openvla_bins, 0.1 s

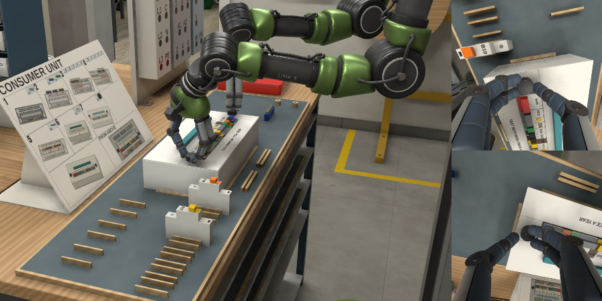R 18 -120 1498, -2 92 40, 7 40 -91, 14, tips 0 -20 147, 12 11 145, -12 12 145. L -76 5 1244, -1 91 41, -84 -24 49, 17, tips 0 17 145, 12 -16 146, -12 -16 146. Base. Camera 1509, 1 -91 -41

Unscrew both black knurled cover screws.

128 126 127 128 88 109 40 128 128 128 128 129 128 128 129 128 128 128 128 128 128 128 3 128 128 128 128 128 128 128 128 128 128 128 128
